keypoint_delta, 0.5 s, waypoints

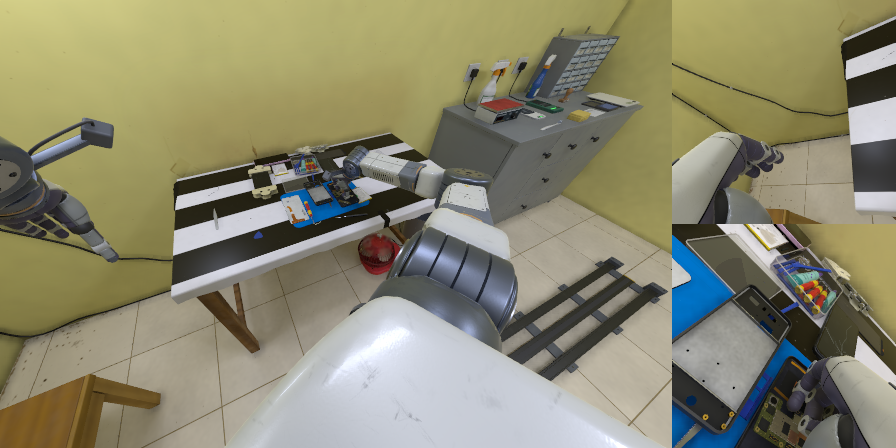R 20 567 715, 8 100 1, -47 3 88, 21, tips 17 22 106, 17 72 107, 6 43 75, -10 40 66, -21 39 60. L -401 285 241, 0 100 0, 82 0 -57, 96, tips 15 12 123, 21 -106 124, 4 -106 125, -13 -107 122, -28 -104 102. Base. Camera 570, 0 72 69, 100 0 0

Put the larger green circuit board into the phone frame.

R500500500496500507503500494t501505500i501495500m500500500r500500501l500500500 B500500500
